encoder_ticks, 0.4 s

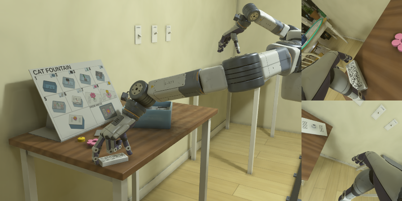R joints 100 41 -71 113 -109 98 -114, 530 -137 299, 0 0 -100, 100 0 0, 96, tips 15 -12 123, 21 106 124, 4 106 125, -13 107 122, -28 104 102. L joints 100 99 -117 85 52 -61 78, 362 759 22, -1 0 -100, -22 -98 0, 96, tips 15 12 123, 24 -106 124, 6 -107 125, -10 -40 66, -22 -39 60. Torso joints 605. Base. Camera -389 1300 434, 71 -67 -24, -68 -73 0
3182,2518,1243,3328,812,3162,756,96,15,-12,123,21,106,124,4,106,125,-13,107,122,-28,104,102,3188,3180,719,3010,2637,1358,2939,96,15,12,123,24,-106,124,6,-107,125,-10,-40,66,-22,-39,60,605,0,0,2048

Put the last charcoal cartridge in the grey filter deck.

3182,2519,1243,3328,812,3162,756,96,15,-12,123,21,106,124,4,106,125,-13,107,122,-28,104,102,3185,3178,716,3008,2636,1363,2943,96,15,7,124,24,-100,125,6,-101,125,-10,-40,66,-22,-39,59,605,0,0,2048
